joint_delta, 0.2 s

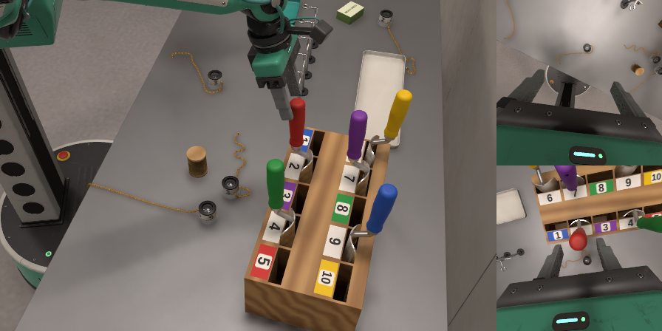R joints -27 133 13 100 112 -56 48, 605 -476 298, 27 -14 -95, -39 -92 3, 56. L joints 116 14 -87 94 -65 97 -99, 501 -30 409, 0 0 -100, 0 -100 0, 110. Torso joints 633. Camera 459 -1161 942, 7 65 -76, 99 -11 -1

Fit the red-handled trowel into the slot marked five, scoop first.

R467499500495483528510500 L500500500501500500500500
